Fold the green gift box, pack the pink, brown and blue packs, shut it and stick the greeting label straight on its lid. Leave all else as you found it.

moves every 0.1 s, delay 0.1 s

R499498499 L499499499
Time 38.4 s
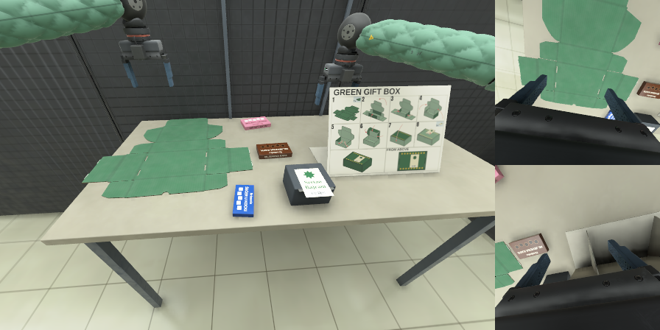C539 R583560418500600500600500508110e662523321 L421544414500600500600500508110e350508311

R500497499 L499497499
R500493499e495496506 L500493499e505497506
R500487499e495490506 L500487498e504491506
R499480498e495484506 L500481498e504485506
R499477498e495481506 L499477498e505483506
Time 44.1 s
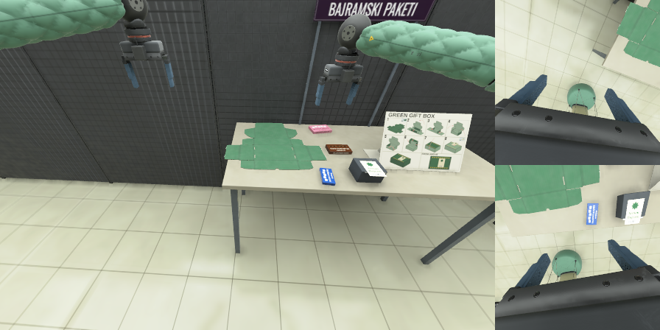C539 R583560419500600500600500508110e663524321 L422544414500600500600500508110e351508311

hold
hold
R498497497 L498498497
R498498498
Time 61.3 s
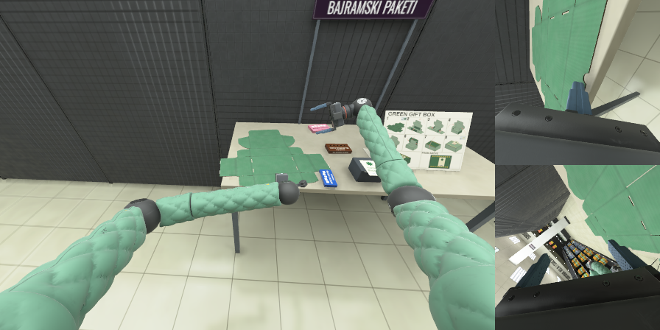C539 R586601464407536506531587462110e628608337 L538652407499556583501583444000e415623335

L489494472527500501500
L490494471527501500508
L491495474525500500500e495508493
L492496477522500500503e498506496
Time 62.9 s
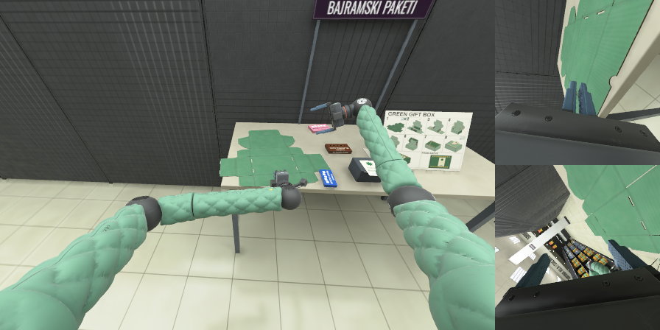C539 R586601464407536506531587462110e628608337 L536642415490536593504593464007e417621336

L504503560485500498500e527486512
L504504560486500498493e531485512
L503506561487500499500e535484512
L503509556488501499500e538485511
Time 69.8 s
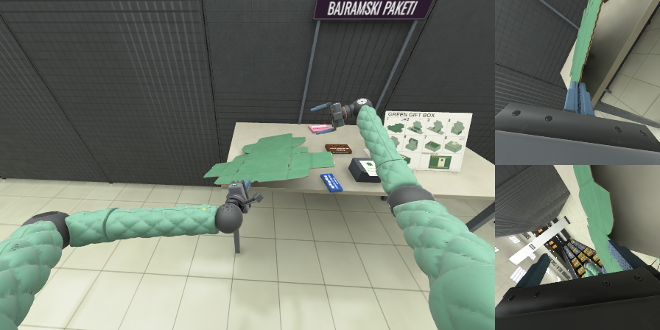C539 R586601465407536506531587462110e629608337 L503626381529522593525592470002e362612314

R501502499500500500460 L488478486495508493500e474479488
R507520502500499500460 L492483490497506495500e482483492
R512539504500499500460 L495490493498503497500
R509546503500499500500 L497495497499501499500
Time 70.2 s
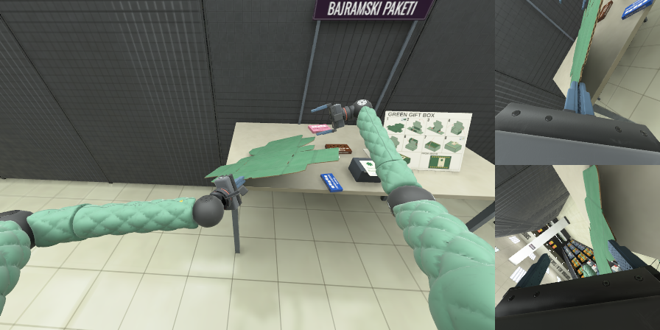C539 R588604465407536506531587462110e629608338 L498617376542526587530587460002e351604308

R502541499500499499460
R498529497500500499474
R498515497 L499498498500500499500
R499505498
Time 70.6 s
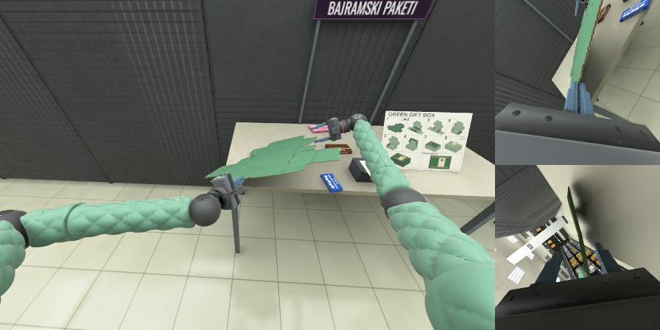C539 R590622466407536504532587462052e625612337 L497616375543526586530586459002e350603307

R499500498
hold
hold
hold
hold
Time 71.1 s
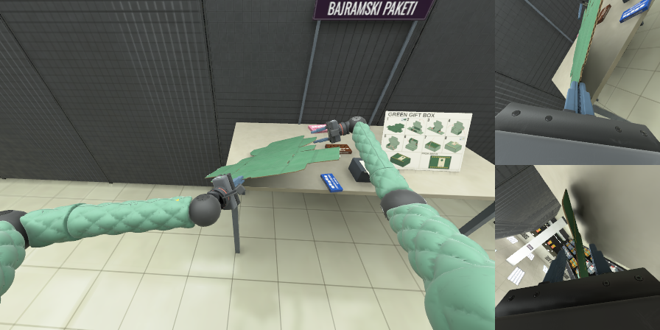C539 R590624466407536505532587462044e625612337 L497616375543526586530586459002e350603307

R480502495502498501488
R462506493503497502484
R459509494
R469506497501500501482
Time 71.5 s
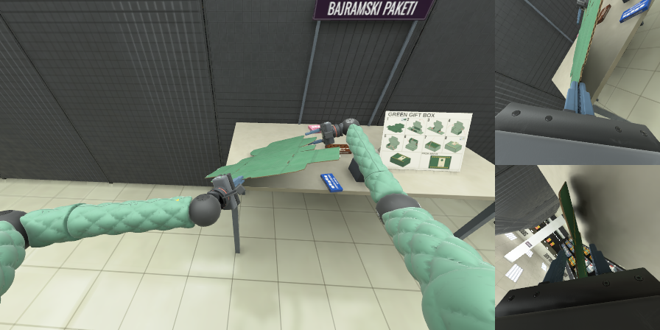C539 R580627465406534503531588465034e623616336 L497616375543526586530586459002e350603307

R478506498
R485503499500500500500
R492500499
R495499499
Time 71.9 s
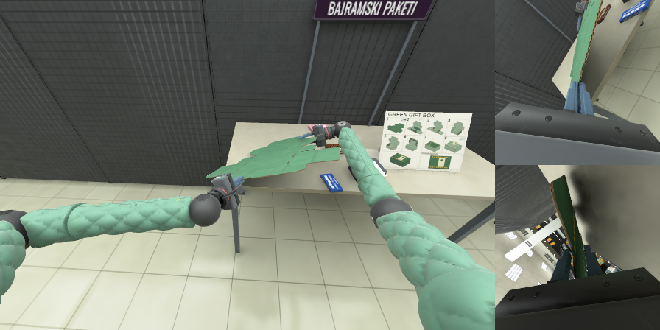C539 R573629464406534503531589465026e619620336 L498616375543526586530586459002e350603307

hold
R499498499500500500474
hold
hold
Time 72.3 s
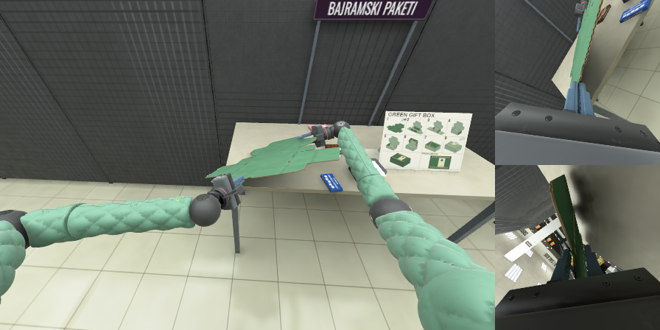C539 R572629464406534503531588465026e619621336 L498616375543526586530586459002e350603307

R499498498
hold
hold
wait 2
R489493508509495501500 L500504500496500503500
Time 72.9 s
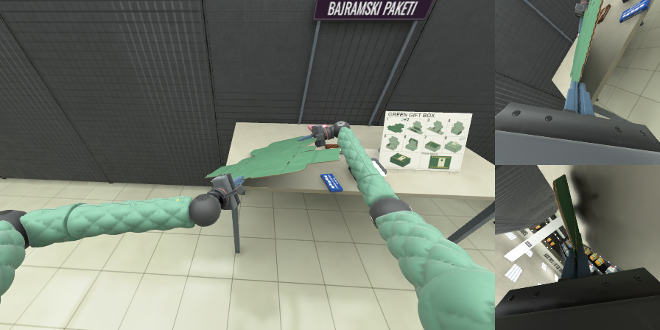C539 R572630464406534503531588465003e619621336 L497616375543526586530586459002e350603307

R478487517517491501500 L502508501493501508500
R472482519521489501500 L502511502490501510500
R471480515522489502500 L503512503488501510500
R471477510524489502500 L504512503487500511500
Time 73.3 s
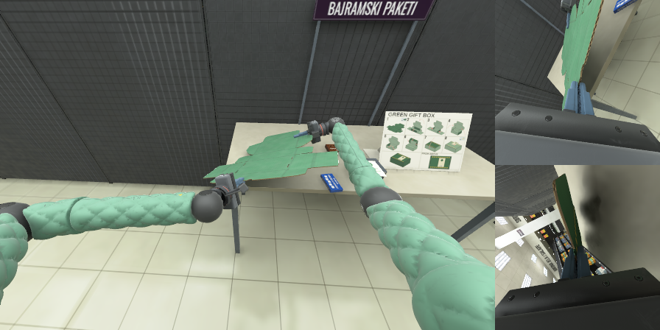C539 R565626470406533498533593486003e611614344 L498619375541537583521585452002e352598312

R471476505524490502500 L506512504487500511500
R473475499524490503500e482486513 L507512505486500510500e518479525
R473474494524490504500e487492508 L507512506486499510500
R477474489523491505500 L506511508485499509500
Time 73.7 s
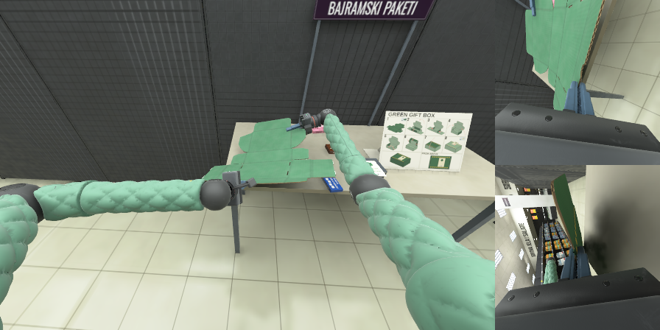C539 R555617473406533493531592525003e603607350 L500625376533558574508577436003e358589321

R478474485524491505500 L506511509484498509500
R481477479524492505500 L506511509484498509500
R483478475524492505500 L506511509483497508500
R487480471524493505500 L506510510483496507500
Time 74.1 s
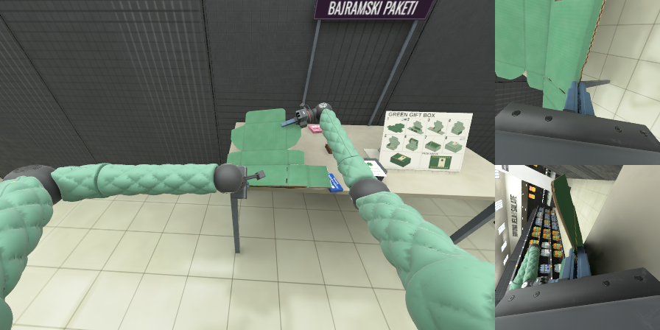C539 R546608468406532492522578559003e604612347 L502630380522577560499562421003e366582330

R488482467524493504500 L505510510482496507500
R491486463524493504500 L505510511482496506500
R493489462523494504500 L504508513482496505500
R495492460523494504500 L503508514481496504500
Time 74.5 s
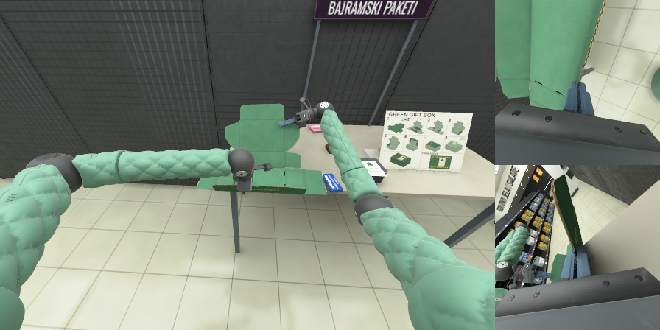C539 R541602456405531495512551585003e609623338 L505635384511592539496539408003e376579337

R495495458523494503500e510526475 L502507515480496504500
R496497457523495502500 L501506516479496503500
R497500460521496501500 L500504515480497503500
R498506475511497500500 L499504509488498501500
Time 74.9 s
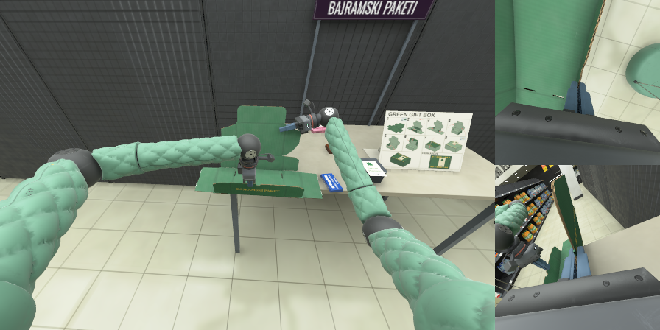C539 R540600439404528500506518598003e615636326 L506639390504599511497511401003e385578342

R498511489503498499500 L498504504
R499507497 L497504501500498500500
R500503498498498500500 L498504500500498501500
R501502499
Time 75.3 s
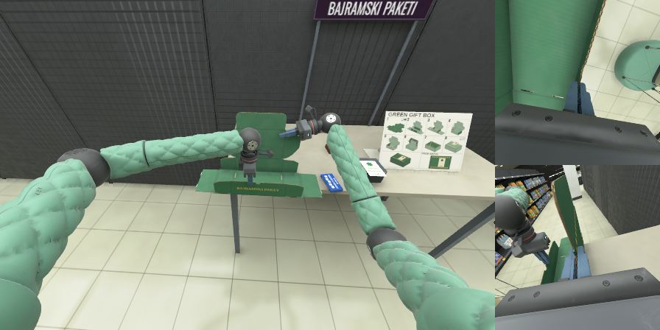C539 R539603434404529503505506600003e617641321 L506639393503600500498500400003e388579344

hold
hold
hold
R501501498 L500506498500499501510
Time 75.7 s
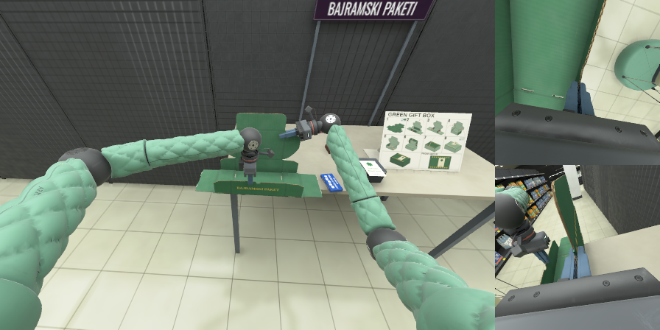C539 R539603434404529503505506600003e617641321 L506639393502600500498500400003e389579344

R501502497 L501506496500500502523
R501503496 L502506495e505501502
R500502495 L502500497501500501504
R499503494 L500498507
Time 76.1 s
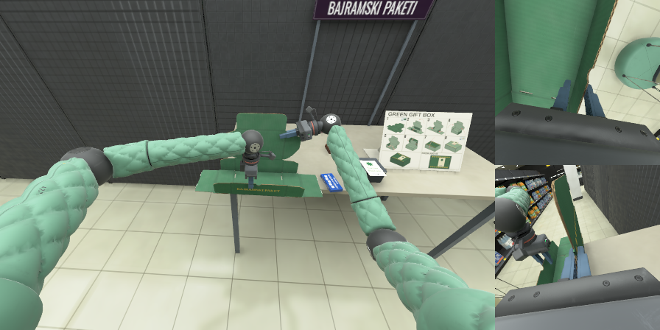C539 R540603433404528502504506600003e617641320 L507641392500600499497499400030e390579344

R499504495 L500499518
L500501525500500500500
L501504524
L500508522
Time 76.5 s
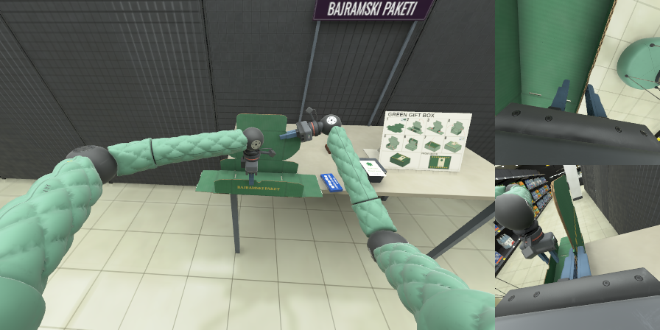C539 R540604432404528503504505600003e617642319 L507642399500600499497499400030e392578346

L500510519
L499508512
L499503503501500500505
L498492485
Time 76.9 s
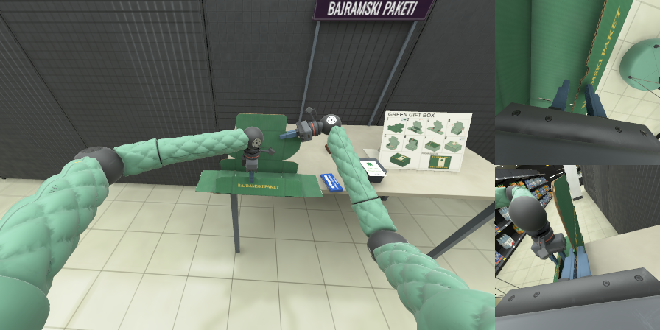C539 R540604432404529503504506600003e617642319 L507645406500600499497499400030e396580347

L497485469501500500512e489495497
L495489461
L490499462500500498500
L476506473499500493500
